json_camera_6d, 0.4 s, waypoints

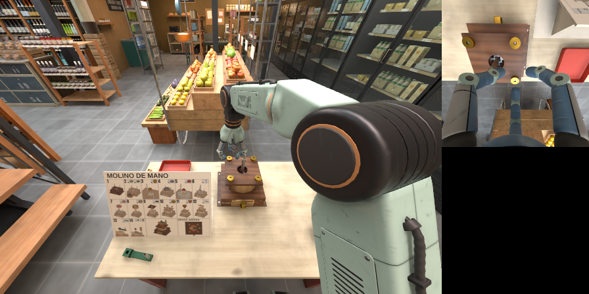R 42 30 626, 0 75 67, -87 -33 37, 41, tips 0 -28 146, 25 14 146, -25 15 146. Base. Head 0 41. Camera 717, 0 -75 -66
{"arm": {"position": [0.042, 0.030, 0.626], "rotation": [-0.491, 0.579, -0.651, -0.871, -0.327, 0.366], "gripper": 0.041, "thumb": [0.000, -0.028, 0.146], "index": [0.025, 0.014, 0.146], "middle": [-0.025, 0.015, 0.146]}, "base": [0.000, 0.000, 0.000], "head": [-0.001, 0.722]}

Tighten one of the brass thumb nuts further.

{"arm": {"position": [0.042, 0.043, 0.615], "rotation": [0.047, 0.664, -0.746, -0.999, 0.030, -0.036], "gripper": 0.041, "thumb": [0.000, -0.028, 0.146], "index": [0.026, 0.014, 0.146], "middle": [-0.025, 0.015, 0.146]}, "base": [0.000, 0.000, 0.000], "head": [-0.002, 0.722]}
